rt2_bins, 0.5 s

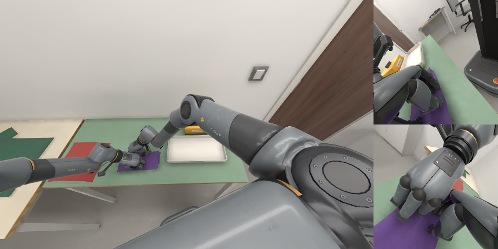R 544 122 20, 0 -1 -100, 26 96 -1, 30, tips 16 24 123, 26 70 124, 6 70 124, -13 40 67. L 469 142 21, 2 -1 -100, 27 96 0, 16, tips 17 -31 123, 25 -64 124, 6 -64 124, -13 -41 66. Base. Camera 122 -28 737, 59 -23 -78, -36 -93 0

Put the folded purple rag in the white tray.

0 128 128 123 128 128 128 180 128 130 128 128 126 128 128 125 128 128 128 128 128 128 123 128 128 128 186 128 128 128 128 128 128 128 128 128 128 128 128 128 128 128
